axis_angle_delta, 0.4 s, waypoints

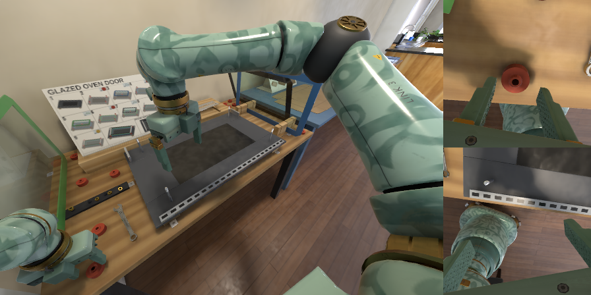R 480 -74 273, -1 -1 -100, 57 -82 0, 110. L 417 238 38, 0 -1 -100, 8 -100 1, 50. Base. Head -26 40. Camera 177 -37 531, 69 -33 -65, -44 -90 0

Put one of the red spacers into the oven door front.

right position: 0.0 0.0 0.0
left position: 0.1 0.2 -3.1; rotation: -0.73 -0.62 -0.27 0.1
head: 0.2 0.0
